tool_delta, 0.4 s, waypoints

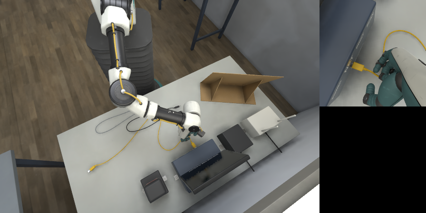R 189 817 162, 59 80 -9, -75 51 -42, 14, tips 17 27 107, 17 68 107, 6 44 75, -10 40 66, -21 39 59. Base. Camera 1682, 1 92 39, 100 -1 0

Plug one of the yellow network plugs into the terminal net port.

R500505499498502501501t500500500i500499500m499500500r500499499l500500499 B500500500
